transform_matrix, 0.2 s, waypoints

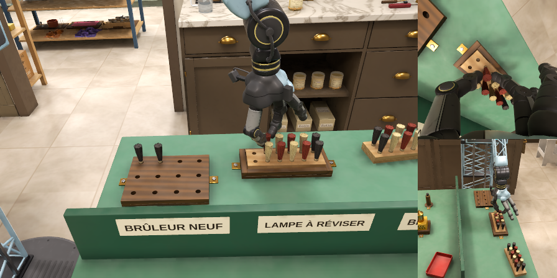R 832 102 88, 8 5 -100, 66 75 9, 16, tips 0 -21 176, 30 111 167, 0 17 178, -30 111 168. Base. Camera 746 -587 574, -7 81 -59, 100 6 -4
matrix: -0.749 0.658 0.080 0.832 0.662 0.748 0.047 0.102 -0.029 0.088 -0.996 0.088; gripper: 0.016; thumb: 0.000 -0.021 0.176; index: 0.030 0.111 0.167; middle: 0.000 0.017 0.178; ring: -0.030 0.111 0.168
base: 0.000 0.000 0.000

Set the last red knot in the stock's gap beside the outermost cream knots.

matrix: -0.749 0.658 0.080 0.832 0.662 0.748 0.047 0.102 -0.029 0.088 -0.996 0.087; gripper: 0.017; thumb: 0.000 -0.022 0.175; index: 0.030 0.110 0.168; middle: 0.000 0.018 0.178
